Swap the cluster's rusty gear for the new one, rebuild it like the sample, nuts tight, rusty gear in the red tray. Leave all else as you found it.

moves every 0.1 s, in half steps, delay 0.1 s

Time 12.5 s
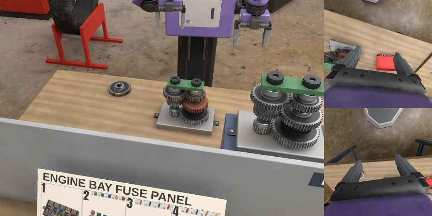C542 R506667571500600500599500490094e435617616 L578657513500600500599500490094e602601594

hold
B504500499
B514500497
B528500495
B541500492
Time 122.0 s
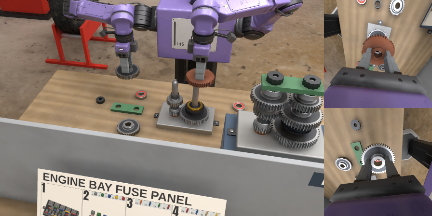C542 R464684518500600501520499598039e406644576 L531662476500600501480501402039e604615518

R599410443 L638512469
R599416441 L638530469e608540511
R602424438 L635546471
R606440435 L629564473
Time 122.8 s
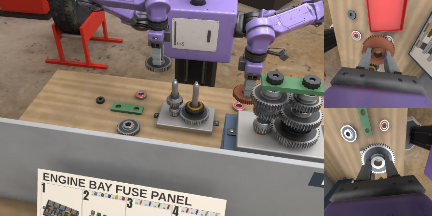C542 R496663497500600501520499598039e432623549 L572676466500600500480500402039e635627522

R616500429e615500429 L612588477e566574519
R613502431 L610586478e560572520
R606502437 L604582479
R587502450 L586568483
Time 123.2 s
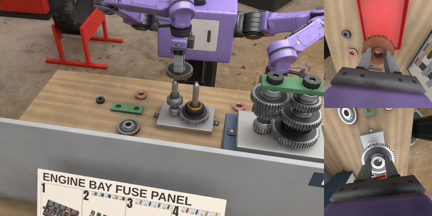C542 R515663485500600501520499598039e451622538 L590691462500600500480500402039e646638525

R563500464 L565548488
R536496479 L538524495
hold
hold
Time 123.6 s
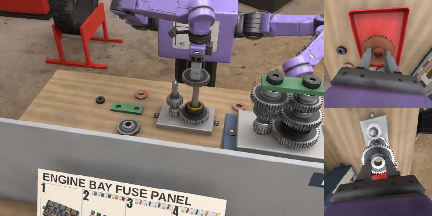C542 R527664478500600501520499598039e465623532 L603702459500600501480501402039e651645527

hold
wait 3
R499492504
R498492507 L497490505
hold
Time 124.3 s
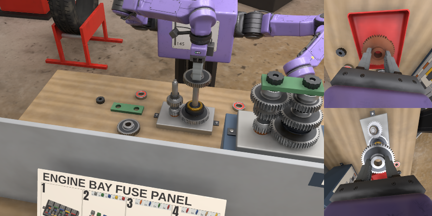C542 R527664477500600500520499598039e465623532 L603702459500600501480501402039e651646527

R498492507
hold
R499492504 L499492504
hold
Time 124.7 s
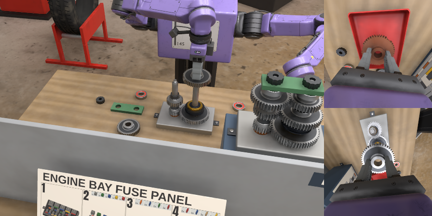C542 R527664478500600500520499598039e465623532 L603702459500600501480501402039e652645527

hold
R499512504498492500500
R499532502498486500500 L499494502498500500500
R499548502e484530483 L499506502
R499556502500492500500e484532483 L499518502
R499570504 L499534502
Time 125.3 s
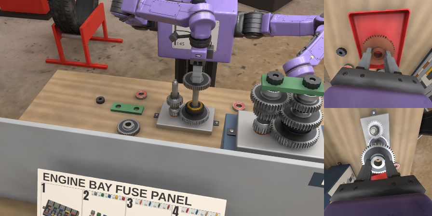C542 R527669478500600500515500599039e463625531 L603702459500600500480500402039e652646528

R499586504 L499540502
R499594504500500500490 L499538502
R499590504500500500490e485542481 L501528504
R499566504500500500490e488536484 L501518504
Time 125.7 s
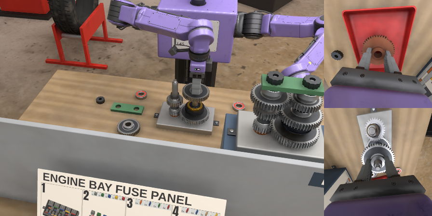C542 R527682478500600500514500599039e460631528 L603709459500600500480500402039e652648527

R499550504500500500518e491526490 L499516504500500500518
L499508502
hold
R500508500
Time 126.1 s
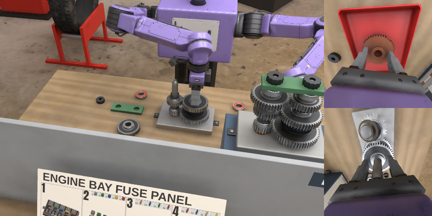C542 R527692478500600500514500599057e459636526 L603712459500600500480500402057e652649527

hold
hold
hold
hold
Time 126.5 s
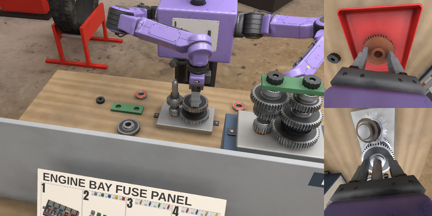C542 R527693478500600500514500599057e459636526 L603713459500600500480500402057e652649527

hold
R500500498 L500502500
R501500496 L501502498
hold
hold
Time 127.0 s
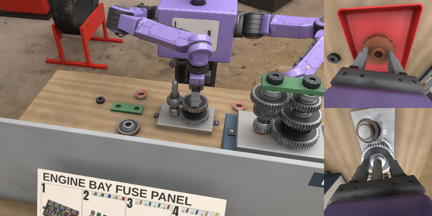C542 R527693478500600500514500599057e459636526 L603713459500600500480500402057e652649527

R500500500
hold
hold
R500474500 L495482503
R500448500 L487464507
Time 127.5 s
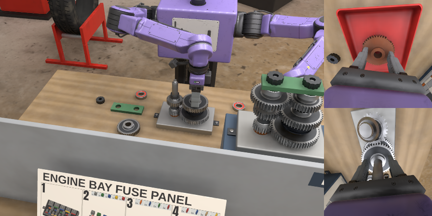C542 R527693478500600500514500599057e459636526 L603713459500600500480500402057e652649527

R500418500 L469454516
R499398502e515458519 L449458527
R496388501e517458521 L425474539
R492390500e517460521 L407488547500500500492
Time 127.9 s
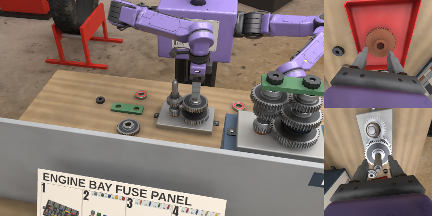C542 R527680478500600500514500599057e461631528 L598706462500600500480500402057e651646527

R470410495 L393498553
R442436491 L390502555
R408464485500502500500 L394502555e459476469
R380486480 L399504551
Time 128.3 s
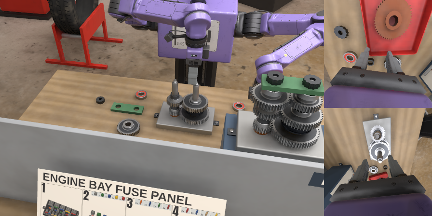C542 R520666476500600500514500599057e459625532 L579706471500600500480500402049e645640522

R365506477500504500500e412518519 L419504540
R360522476e410528520 L440504531
R367542479502504500500e414540517 L465502519
R375560479e418546518
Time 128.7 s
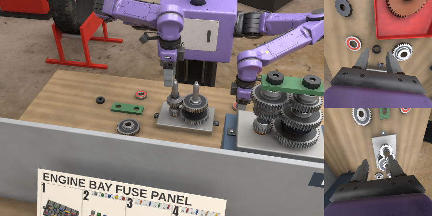C542 R501667473500600499516500599057e448627535 L569707476500600500480500402049e640638519

R387582482500504502500e423554514
R397600484500504502500e431560513 L498500500
R408610485e437564513
R412616486500504500500e444566514
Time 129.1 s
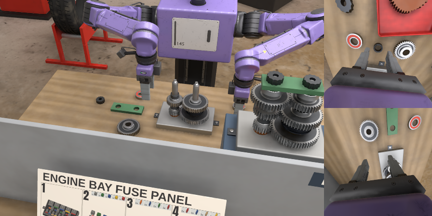C542 R483680470500600500518500598057e435636537 L567707477500600500480500402049e639638518

R419614487e450564514
R423610488e456562515
R436590489e466552512
R451568493500502500500
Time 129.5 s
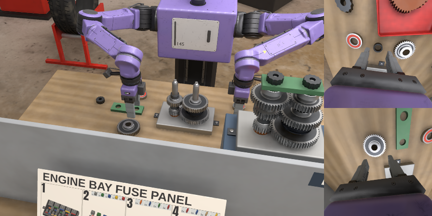C542 R470699468500600500519500598057e427646539 L567707477500600500480500402049e639638518

R470540497
hold
R496506499
hold
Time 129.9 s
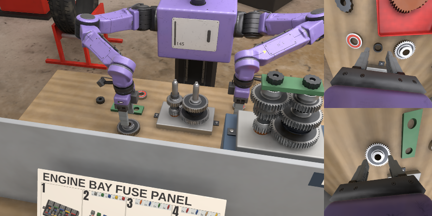C542 R465705467500600500520500598057e424651540 L567707477500600500480500402049e639638518

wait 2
L500516500
L500534500
L500550500
L500556500
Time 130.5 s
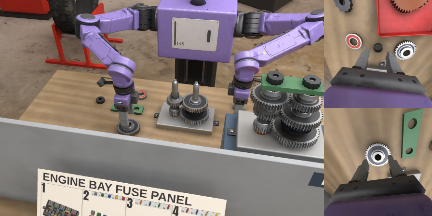C542 R465705467500600500520500598057e424651540 L567710477500600500480500402049e639639517

L500550500
L500536500
L500522502
hold
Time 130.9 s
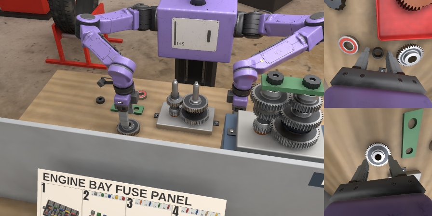C542 R465705467500600500520500598057e424651540 L567717477500600500480500402049e639641516

hold
L500500500500500500460
L500500500500500498460
L500500500500500498466
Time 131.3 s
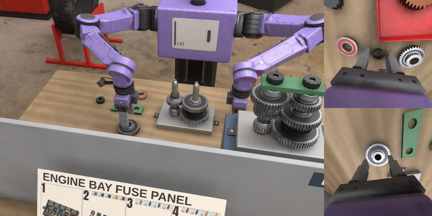C542 R465705467500600500520500598057e424651540 L567718477500600500480500402034e639641516

hold
L500500500500500500500
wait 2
L500476500
L500448500e505486511
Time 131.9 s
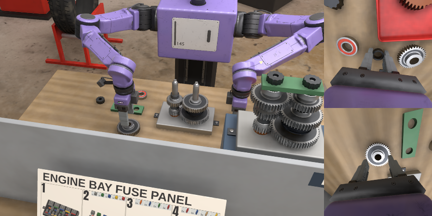C542 R465705467500600500520500598057e424651540 L567718477500600500480500402031e638641516

L498412500e504474517
L494386501e498462519
L484370500e486448518
L473362500e473440515
